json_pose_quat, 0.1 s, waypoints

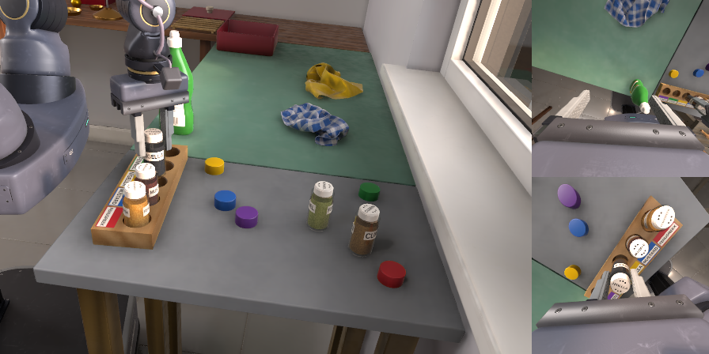R 344 -197 902, 0 0 -100, -86 -50 0, 36. L 451 157 1111, 0 0 -100, 0 -100 0, 110. Base. Camera 415 -882 1259, 15 84 -52, 99 -13 8
{"right": {"position": [0.344, -0.197, 0.902], "rotation": [0.001, -0.867, 0.499, -0.002], "gripper": 0.036}, "left": {"position": [0.451, 0.157, 1.111], "rotation": [0.000, -1.000, 0.000, 0.001], "gripper": 0.110}, "base": [0.000, 0.000, 0.000]}

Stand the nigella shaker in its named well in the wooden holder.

{"right": {"position": [0.344, -0.198, 0.900], "rotation": [0.000, -0.867, 0.498, -0.001], "gripper": 0.034}, "left": {"position": [0.450, 0.157, 1.112], "rotation": [0.000, -1.000, 0.000, 0.000]}}
